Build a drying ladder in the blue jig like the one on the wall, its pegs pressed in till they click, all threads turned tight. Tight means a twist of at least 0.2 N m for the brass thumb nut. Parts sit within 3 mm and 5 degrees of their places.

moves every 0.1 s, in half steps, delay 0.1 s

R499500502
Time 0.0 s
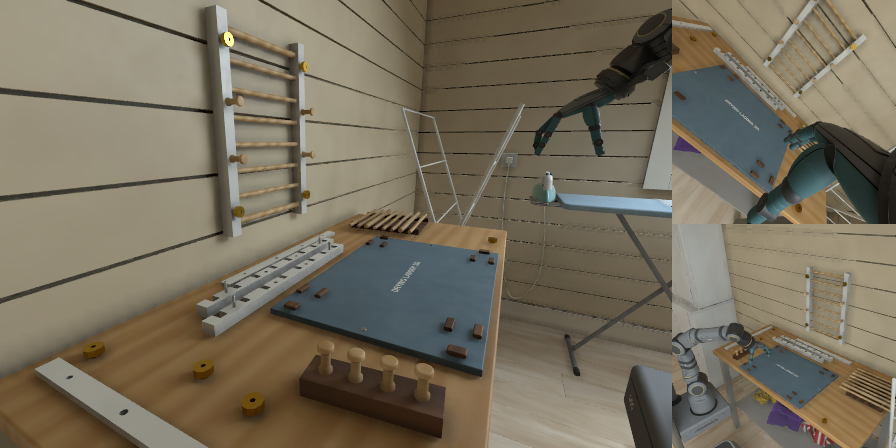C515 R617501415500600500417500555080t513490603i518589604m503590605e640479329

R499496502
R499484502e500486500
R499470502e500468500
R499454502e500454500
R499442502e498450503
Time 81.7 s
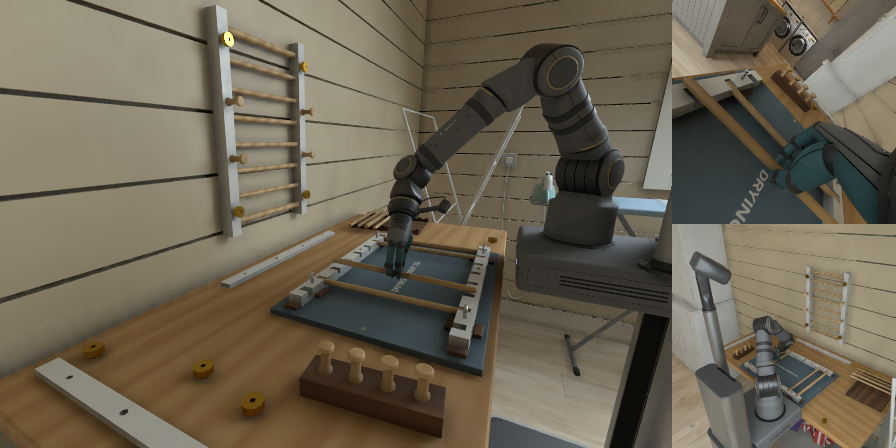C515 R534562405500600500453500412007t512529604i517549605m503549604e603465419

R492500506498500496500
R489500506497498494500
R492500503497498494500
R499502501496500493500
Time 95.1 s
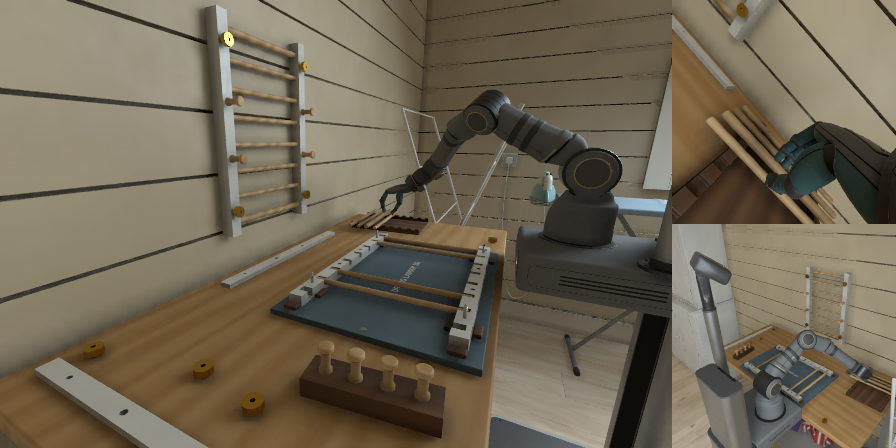C515 R552560548477597510411475539017t513524604i517554606m503555605e598480467

R504522539
R502514515
R500504503
hold
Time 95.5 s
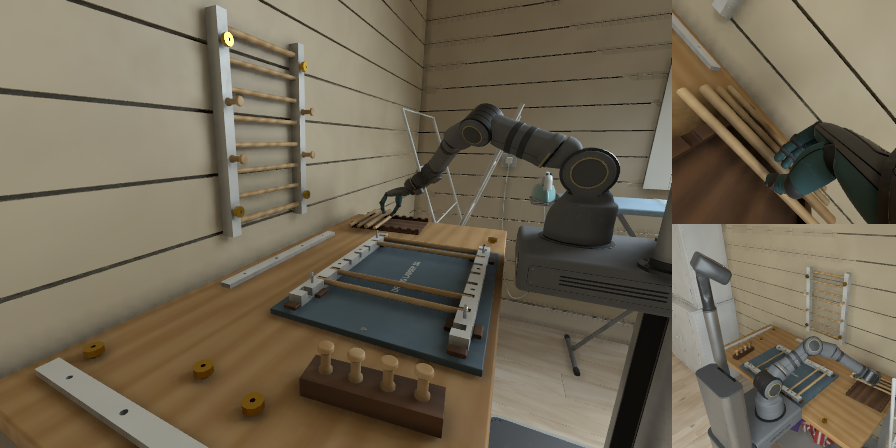C515 R553563555477597511412475540017t513524604i517554606m503555605e598487474

hold
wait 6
R499508499500502500500
R499516499
R499522499
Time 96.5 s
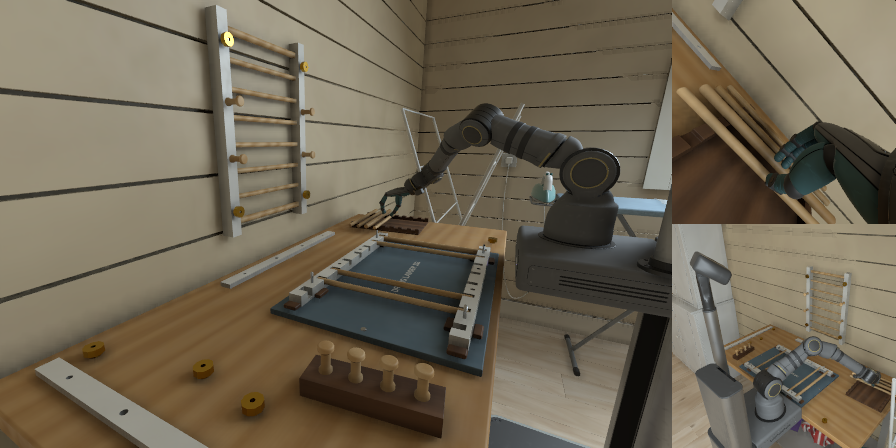C515 R553564555477597511412474541017t513524604i517554606m503555605e598488474

R499522501
R499520501501500501500
R500514500
hold
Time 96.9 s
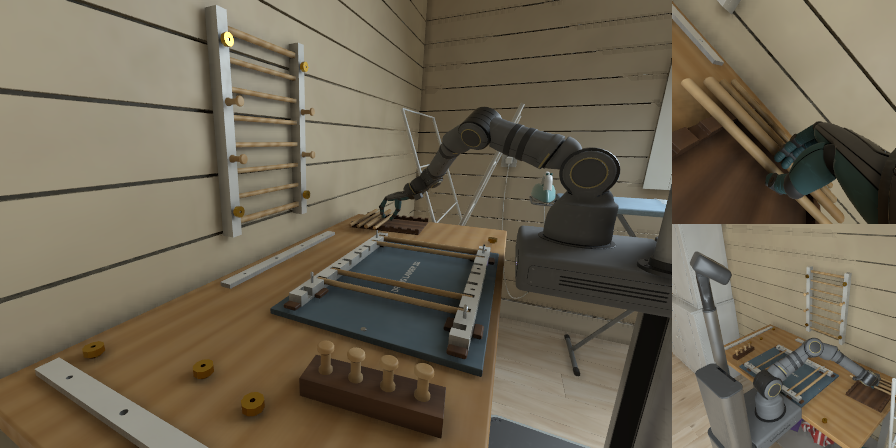C515 R552568555477597511413474541017t513524604i517554606m503555605e598490475

R500502500
hold
hold
hold
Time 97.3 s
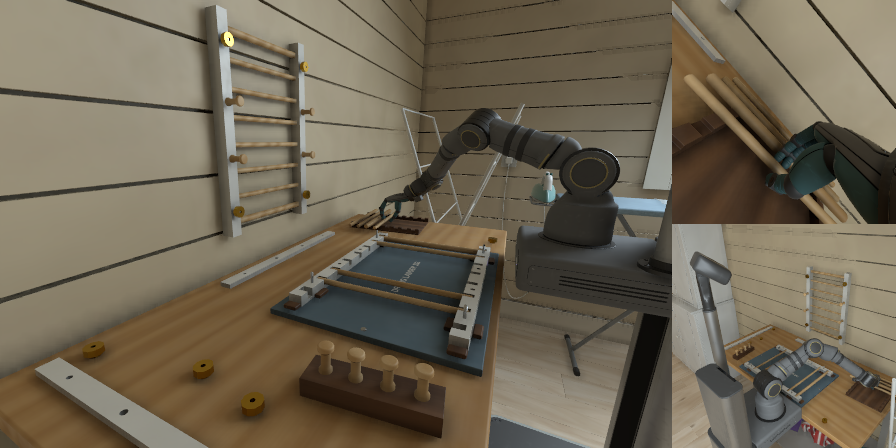C515 R552569555476596512413474541017t513524604i517554606m503555605e598490476

hold
Rt500506500i500494500m500494500
hold
hold
Rt500504500i501497499
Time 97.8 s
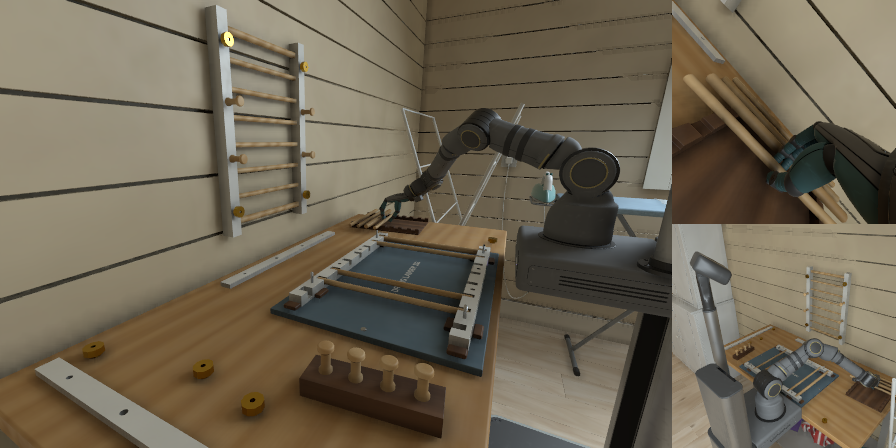C515 R552569555476596512413474541010t513528604i517550606m503551605e598490476

Rt500506499i501495498m500497499
Rt500509499i501494498
Rt500511498i500493497m501496498
Rt500513497i499492497
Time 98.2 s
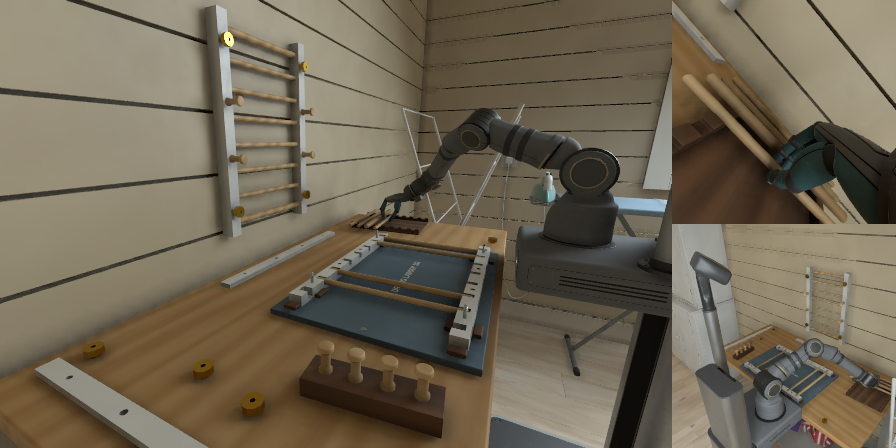C515 R552569555476596512413474541008t513528605i519549606m503549606e598490476

Rt500515495i498491497m501496498
Rt501517493i497491497
hold
hold
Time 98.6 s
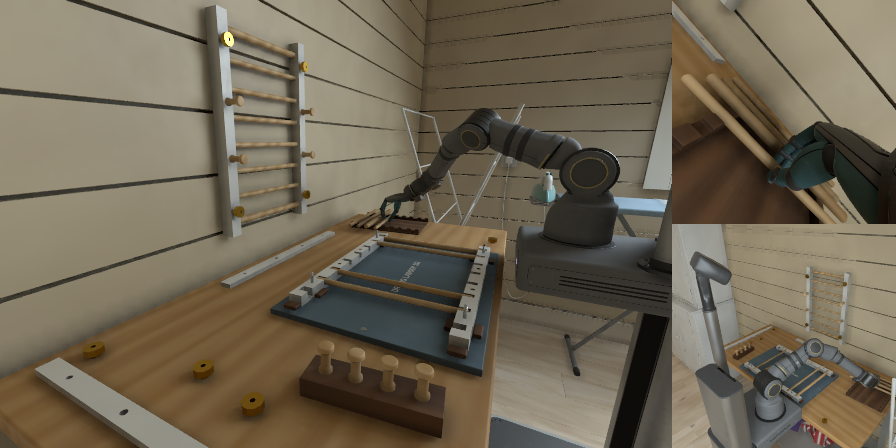C515 R552569555476596512413474541007t513529605i517549606m504550605e598490476

hold
R500492500
R500484497
R500466489
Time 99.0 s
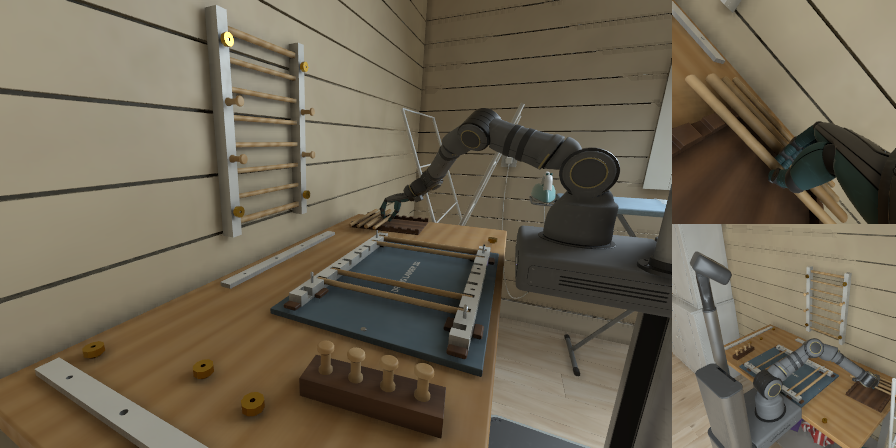C515 R552569555476596512413474541007t512530605i516549606m504550605e598490475

R498452473
R495442441499496499500
R492442408499490499500
R489452380498476496500e506428426
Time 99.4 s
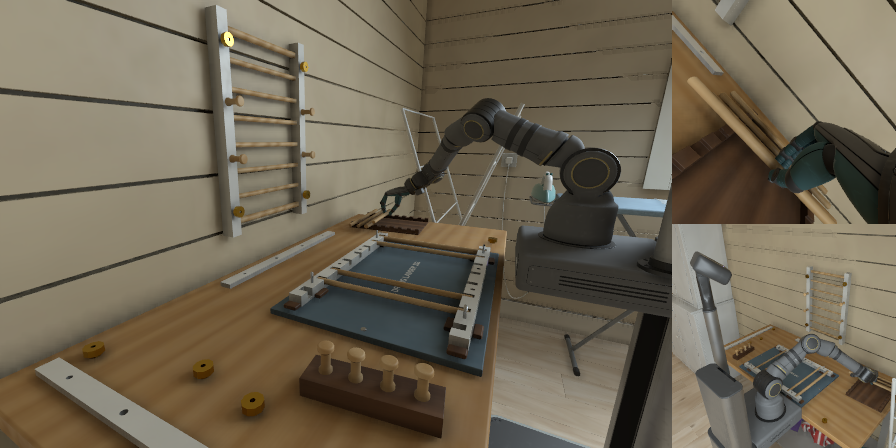C515 R552561550476596512412474540007t512530605i516549606m504550605e598483471

R488468366497464494500e509440432
R486484359495452490500
R486494359495446490500
R486498356497442489500
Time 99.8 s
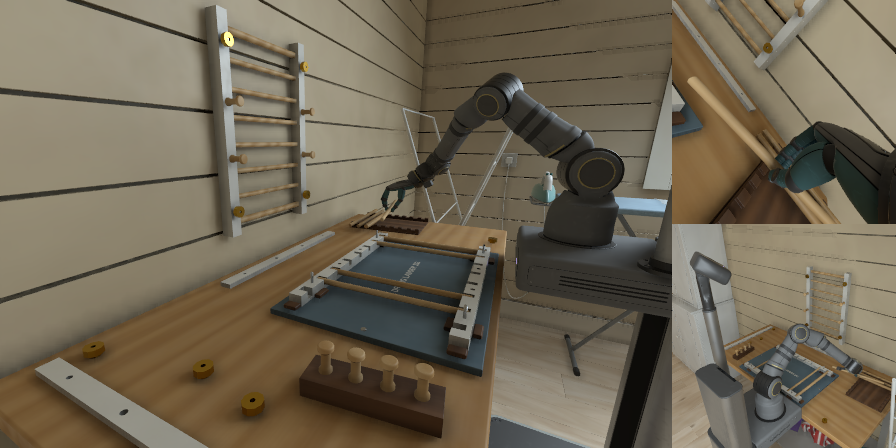C515 R550554527478597506405477523007t512530605i515549606m504550605e600471458

R486500356498442490500
R486498356500440489500
R486498356501440490500
R486498356501442490500
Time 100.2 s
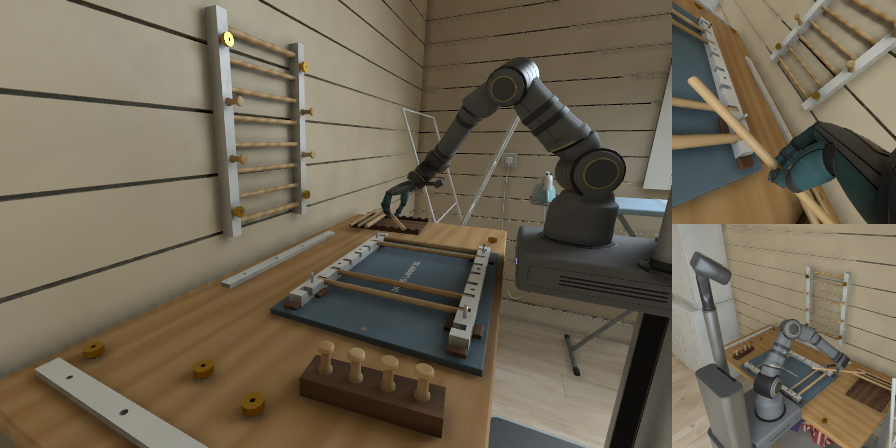C515 R548554500483599499402483488007t512530605i515549606m504550605e603464450

R486500356501442490500e511482453
R485500355504442490500e508486453
R485500355504442490500e508488453
R486498356505442491500
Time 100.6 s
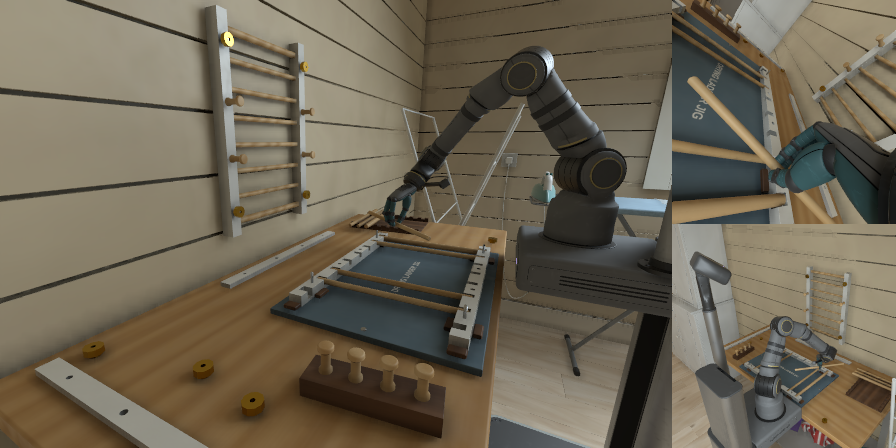C515 R545554474491599496413490453007t512530605i515549606m504550605e606460441

R486500359504444493500
R485500358505444494500
R486504359505448494500
R486512359505458494500
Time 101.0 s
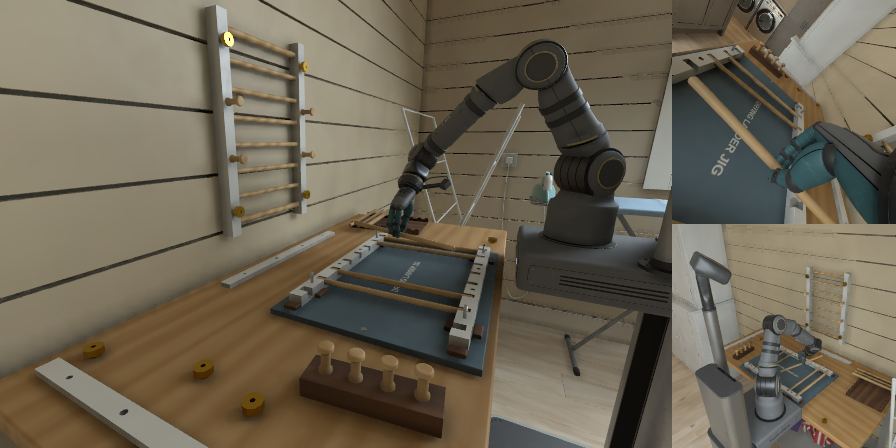C515 R543554447497600497435496424007t512530605i515549606m504550605e608459433

R489520367503472497500
R491530398501484499500
R495532435
R498524473
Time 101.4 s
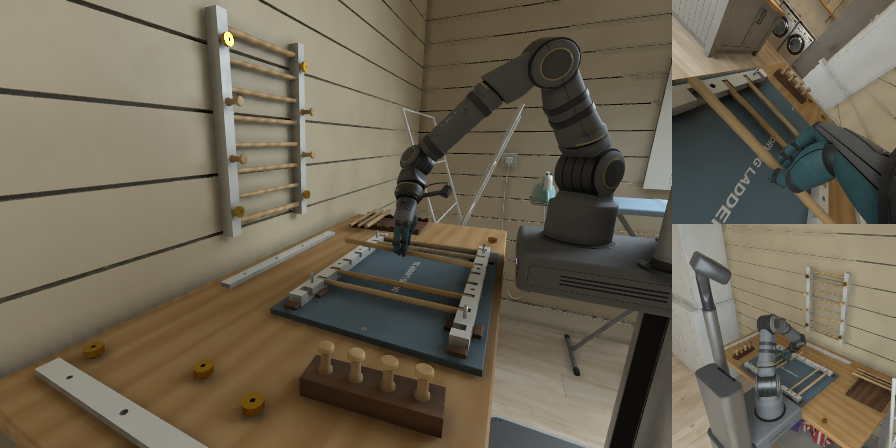C515 R541557422500600500452500412007t512530605i515549606m504550605e607460426

R500512492
hold
hold
hold
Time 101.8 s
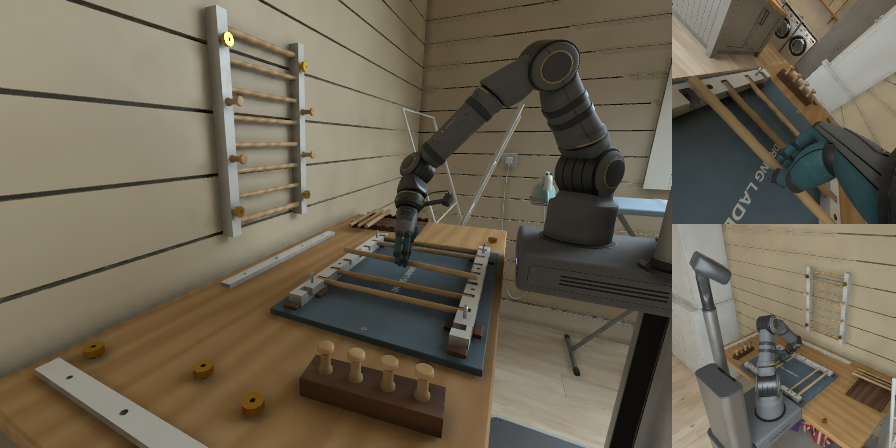C515 R540561418500600500453500412007t512530605i515549606m504550605e605461425

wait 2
R500498503
hold
R502498504
hold
R500498503
hold
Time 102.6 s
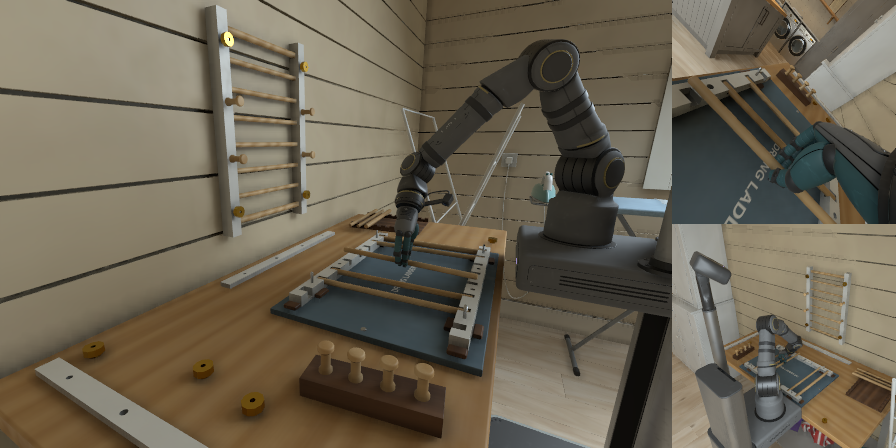C515 R541560419500600500453500412007t512530605i515549606m504550605e605461425

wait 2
R500500503
R500504503499498499500
R499506501499496499500
R499508501498496496500
R500508500498496496500
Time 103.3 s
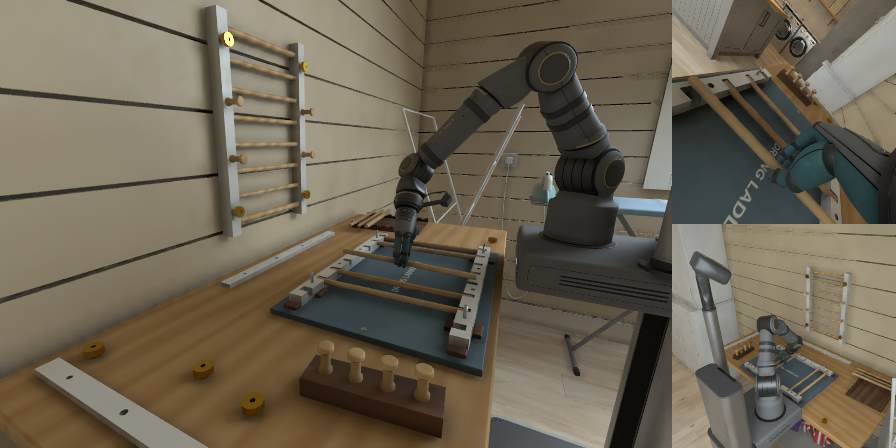C515 R540561419501600499454500411007t512530605i515549606m504550605e605462425

R501508501497498494500
R503508500497500494500
R503510500
R500510500499500499500
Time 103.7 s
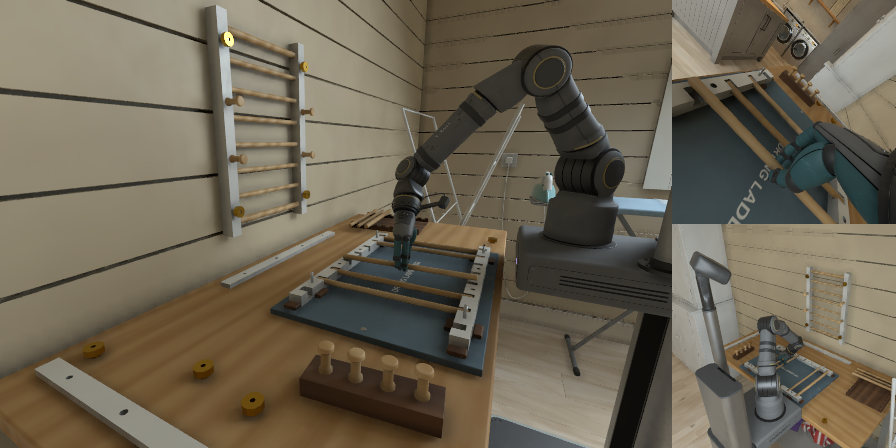C515 R541563418504600498455500411007t512530605i515549606m504550605e602464425

R497510503499500499500
R496508504
R496506504
R496504504
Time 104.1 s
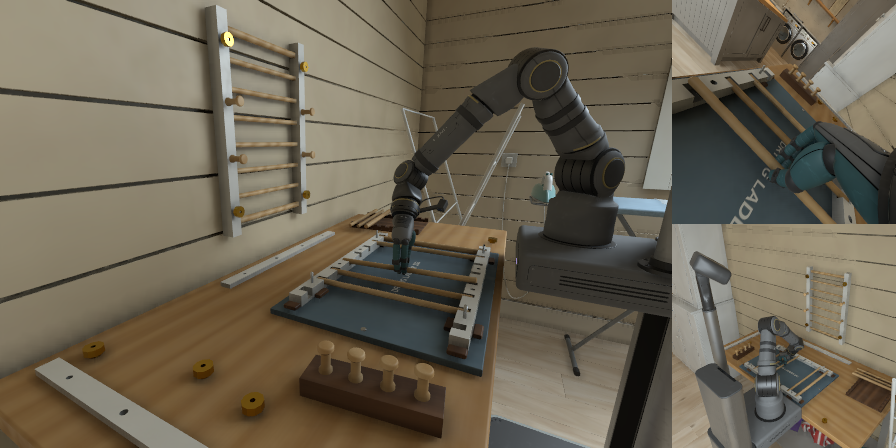C515 R540565419505600497455500411007t512530605i515549606m504550605e601465425

R499506504500500503500
R499508504502500504500
R500510503503500506500
R500508500503500506500
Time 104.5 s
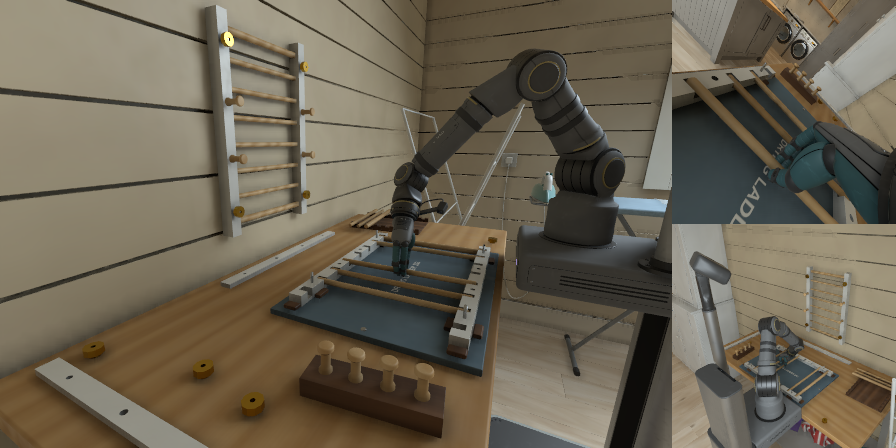C515 R540566419504600498455500411007t513530605i516549606m504550605e600466425

hold
hold
hold
Rt498490500i499507500m500509500
Rt497482498i499512500m501513499
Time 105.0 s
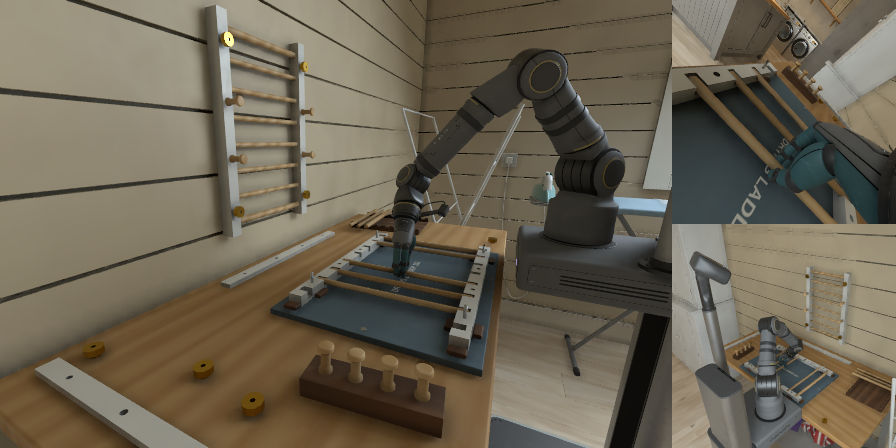C515 R540567419501600499455500410007t513530605i515549606m504550605e600465425

Rt498484497i499511499m501513498
Rt498489499i500507500m500505500
Rt500502501i502499500m499498501
Rt500506501i502497500m499495501
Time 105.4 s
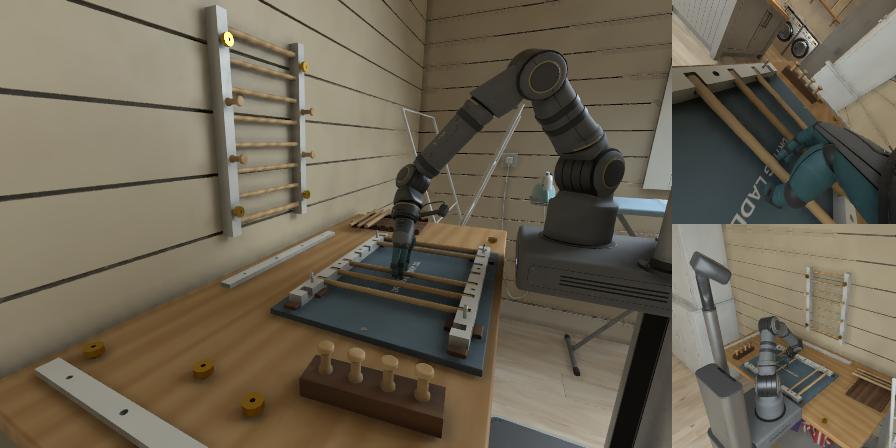C515 R540567419501600499455500411034t510514603i515560605m505562604e600466425

Rt500507501i502497500
Rt500505500i501498500m499497500
Ri501499500
hold
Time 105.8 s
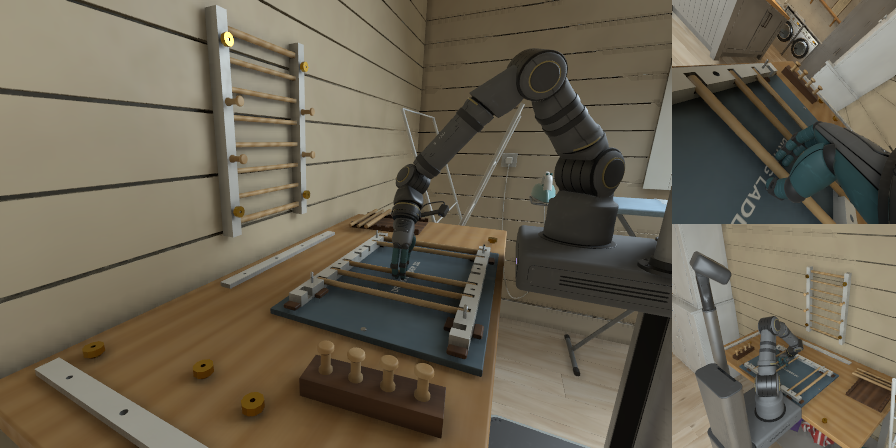C515 R540567419501600499455500411023t510522604i517557605m503557605e600466425

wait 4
R501500501
hold
hold
hold
R502480507t502502500i500498500m500499500
R501460520t502500501i500499500m501500500
R502450559500506500500t502502500i500497500m500499500
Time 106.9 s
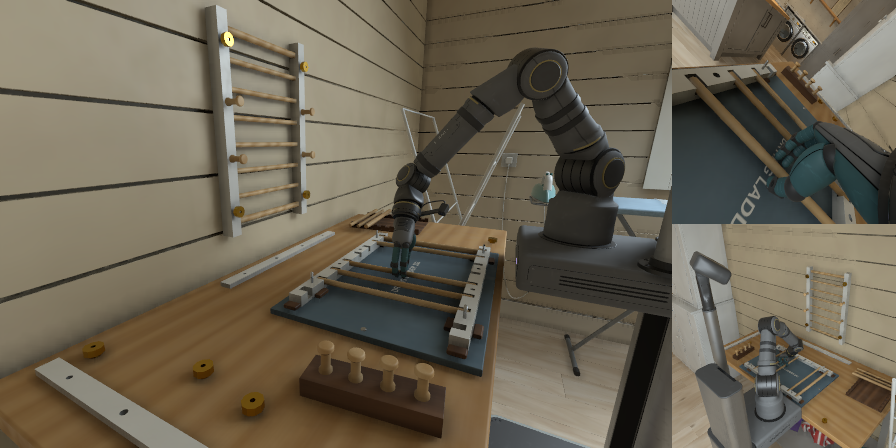C515 R540566419501600499455500410021t511523604i518556605m503556605e601465425

R505458603499514501500t501499500i500501500m500501500
R505476636496528502500e500496538
R507488646494540503500e493502543
R507498648493548504500e490506543
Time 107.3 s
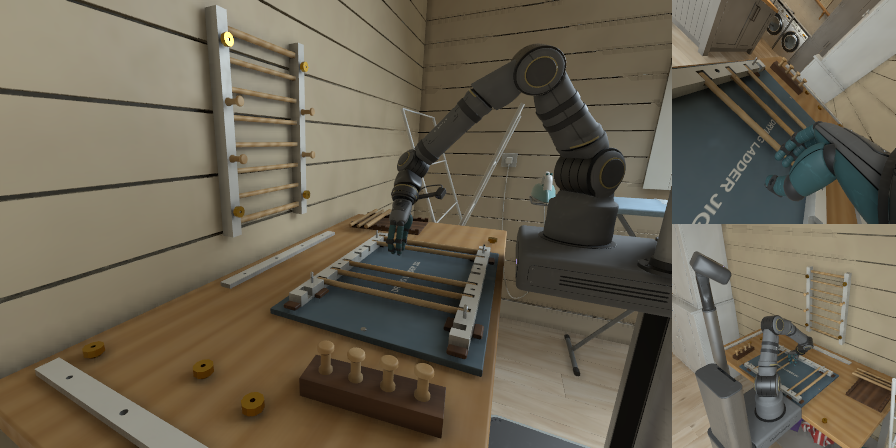C515 R541559438500600497445498416021t512522604i518556605m503557605e603462430

R508498650493554507500
R508500650495556509500
R508500647496556507500
R508500647496556507500
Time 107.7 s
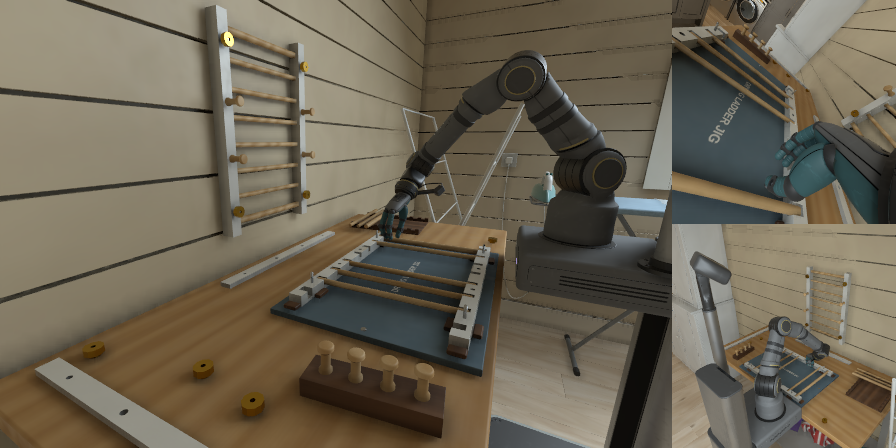C515 R542559465494600494421492440022t512522604i518556605m503557605e602464439

R508500647497554509500
R508500647499556510500
R508500647499556510500
R508500644500556508500
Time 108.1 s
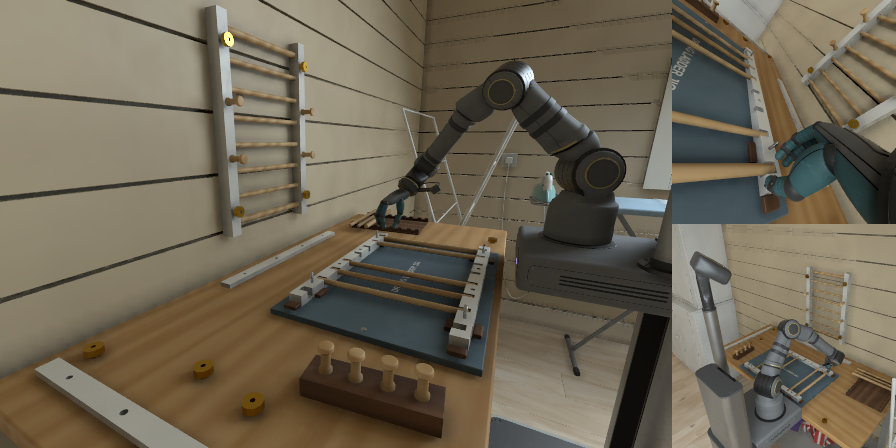C515 R543559492487599495405486471022t512522604i518556605m503557605e599467448

R508500644500554508500e488532546
R505498644502556510500e487536543
R505500644502556510500
R507500646505556510500
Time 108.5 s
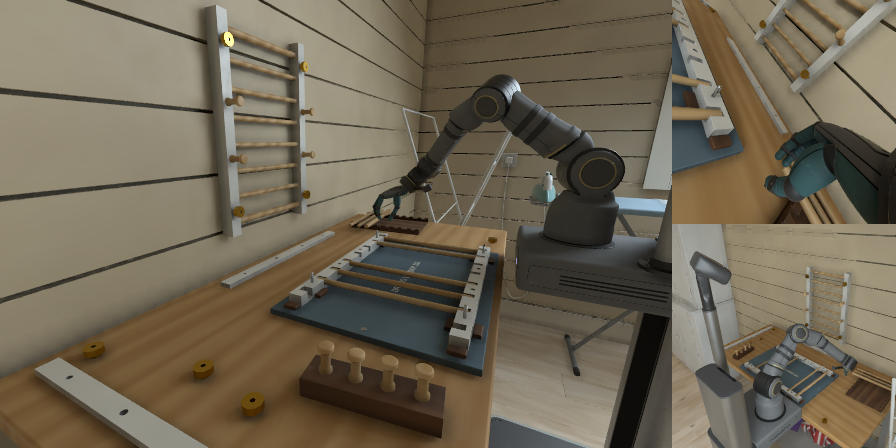C515 R544559519481598500402481506022t512522604i518557605m503557605e597473457

R507500643505552510500
R507502643504544507500
R505506636503534506500
R504514607503520503500
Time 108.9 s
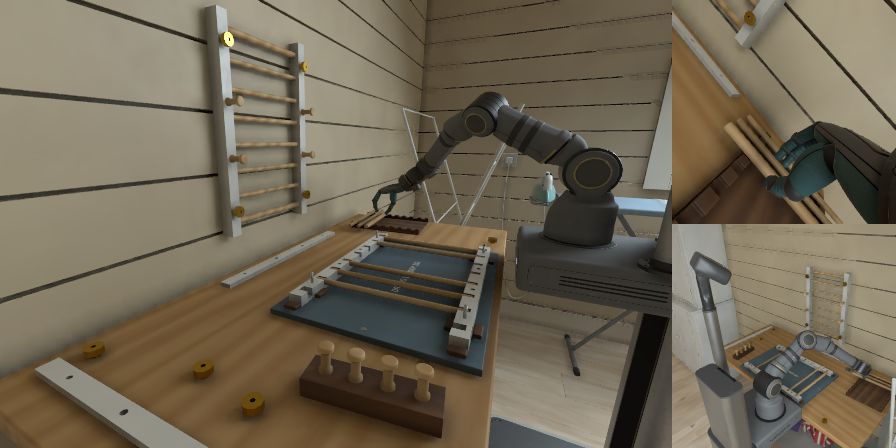C515 R545559546478597508410476535022t512522604i518557605m503557605e597481467

R500520571
R498518534501502501500
hold
hold
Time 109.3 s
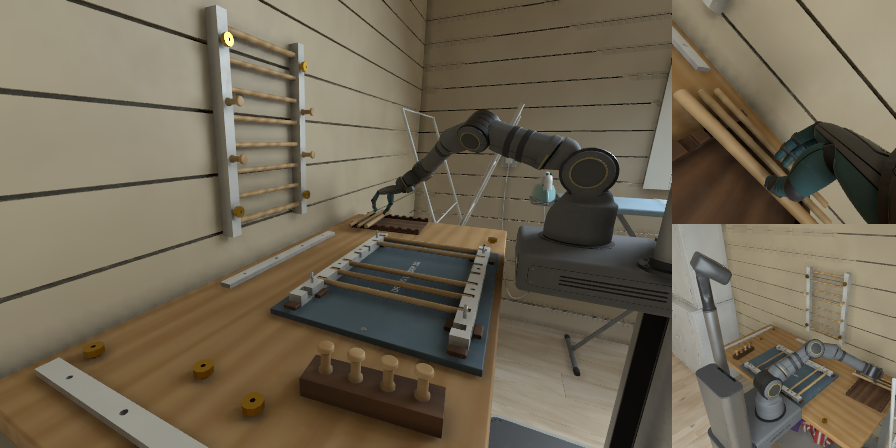C515 R546562559477597510412475541022t512522604i518557605m503557605e598491476

hold
hold
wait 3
R500508500
R501518501
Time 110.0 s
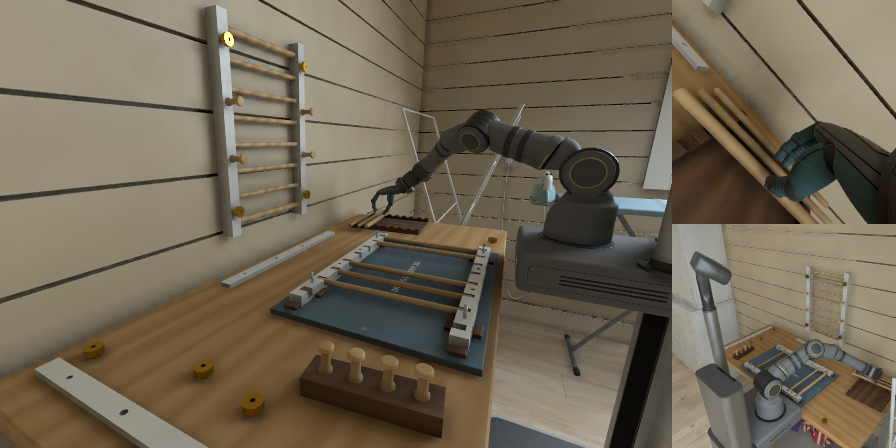C515 R545562559477597511412474541022t512522604i518557605m503557605e598491476

R501524501
R501524501
R500520500
R500514500
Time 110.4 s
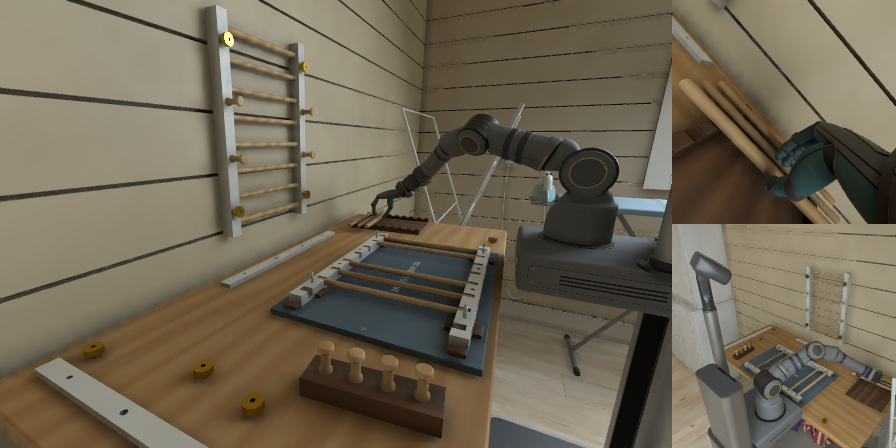C515 R546567559477597511412474541022t512522604i518557605m503557605e598493477

hold
R500502500
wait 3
Rt501505500i500494500m500494500
Rt501507500
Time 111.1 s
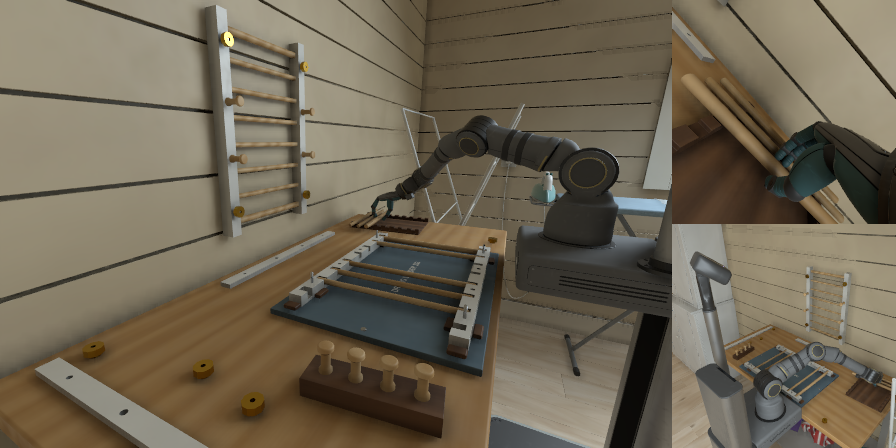C515 R546568559477597511412474541022t512522604i518557605m503557605e598495478

hold
Ri500497500
Rt500505501i500496500m500498500
Rt500507500i500494499m500497500
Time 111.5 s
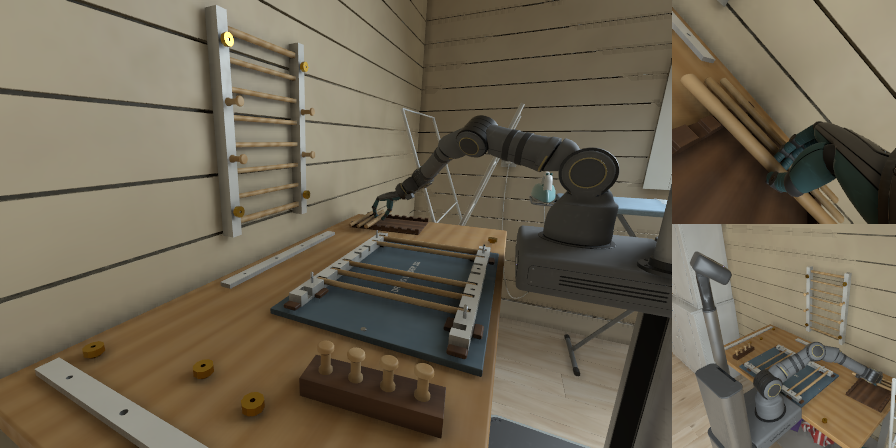C515 R546568559477597511412474540013t513526605i518552606m503552605e598494478

Rt500509499i500492498m500496499
R500502500t500510498i499492497
Rt500512496i499491496m500496498
Rt501513495
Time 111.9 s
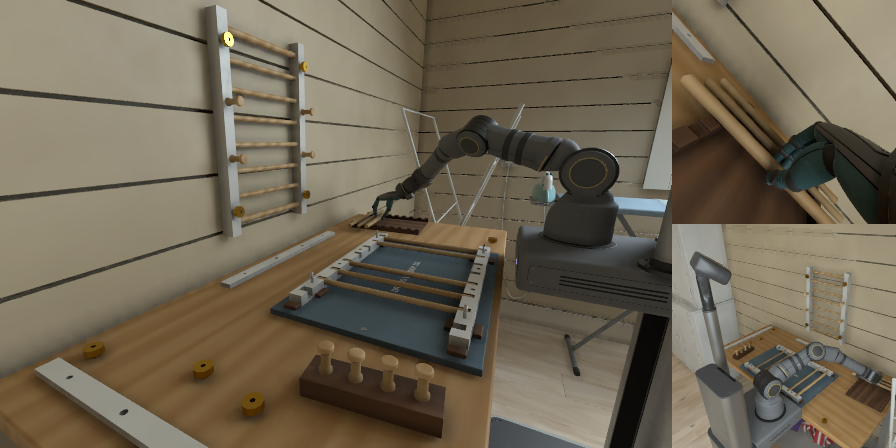C515 R546568559477597511412474541011t513527606i518551606m503551606e598494478

hold
hold
hold
R500494500
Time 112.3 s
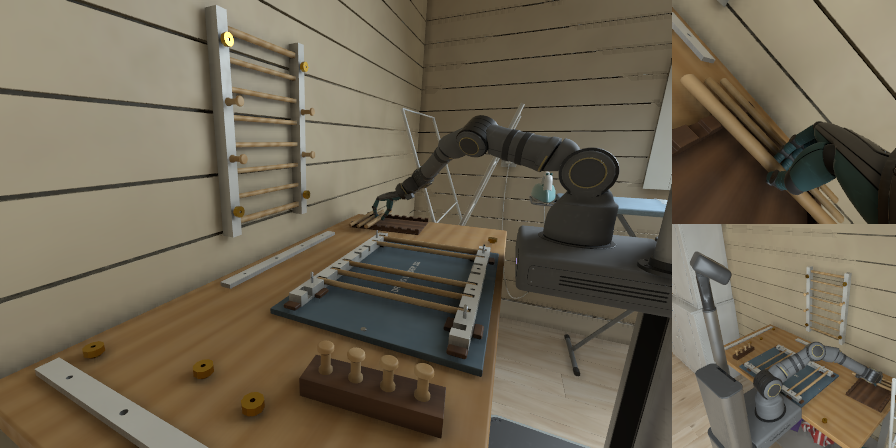C515 R546568559477597511412474541011t513527605i518550605m503551605e598494478

R500486497
R498468493
R498450485
R494430459
